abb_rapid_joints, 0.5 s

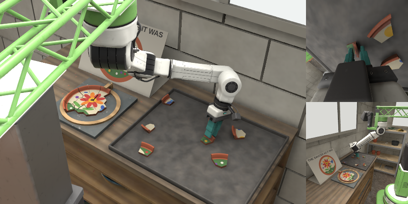R joints -14 50 92 80 -61 -96 -130, 639 -250 887, -26 15 -96, 83 -47 -30, 23. Torso joints 594. Base. Camera -504 -438 1970, 72 27 -63, 36 -93 1
MoveAbsJ [-14.2,50.1,91.6,80.4,-61.5,-96.0,-129.6], vmax, fine, tool0;
g_MoveTo 22.6;
Set_torso [593.8];
Set_base [0.0,0.0,0.0];

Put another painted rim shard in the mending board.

MoveAbsJ [-14.2,49.6,91.8,80.1,-61.1,-95.6,-129.4], vmax, fine, tool0;
g_MoveTo 0.0;
